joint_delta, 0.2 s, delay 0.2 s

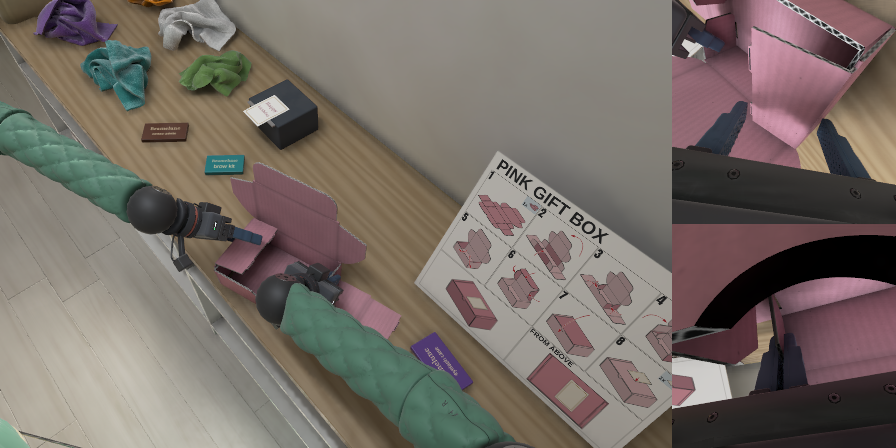R joints 87 44 -119 121 -161 66 -78, 737 -147 51, 72 4 -69, -5 100 0, 3. L joints 67 47 -91 127 -151 55 -70, 674 42 99, 57 -43 -70, -9 82 -57, 77. Torso joints 802. Base. Camera 310 -502 1037, 45 36 -82, 63 -78 0

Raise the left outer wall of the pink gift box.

R500497497494513493493497 L512489486494512533480488 T499 B500500500
